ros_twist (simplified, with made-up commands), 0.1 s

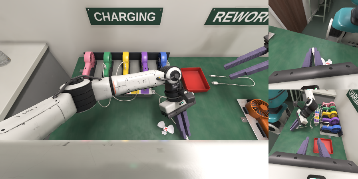R 429 -366 197, 0 70 -71, 100 0 -1, 38. L 234 -209 33, -62 -33 -71, -47 88 0, 11. Base. Head 0 58. Camera 139 0 529, 53 0 -85, 0 -100 0

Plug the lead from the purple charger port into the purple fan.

right_twist: {linear: {x: 0.000, y: 0.000, z: 0.000}, angular: {x: 0.00, y: 0.00, z: 0.00}}
right_gripper: {position: 0.038}
left_twist: {linear: {x: 0.018, y: -0.012, z: 0.163}, angular: {x: 0.52, y: 0.24, z: 0.81}}
left_gripper: {position: 0.000}
cmd_vel: {linear: {x: 0.000, y: 0.000}, angular: {z: 0.00}}
head: {pan: 0.00, tilt: 0.00}
